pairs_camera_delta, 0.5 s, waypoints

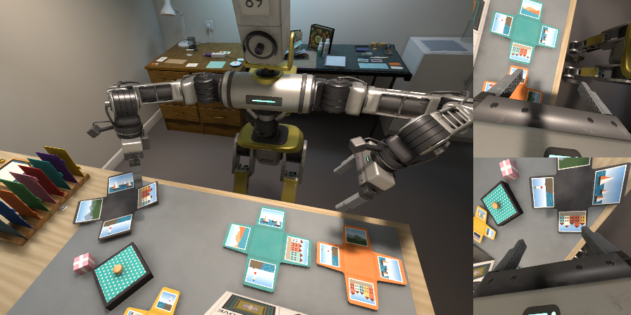R -296 44 674, -7 87 48, -44 -46 77, 110. L 264 76 577, -42 57 71, 26 -67 70, 110. Base. Camera 634, -7 -73 -68

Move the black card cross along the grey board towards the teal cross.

R: position x=-2 y=-9 z=+39 rotation rx=+10.6 ry=+7.8 rz=+5.0 | L: position x=+1 y=+0 z=+0 | base forward=+0 left=+0 turn_left=+0.0
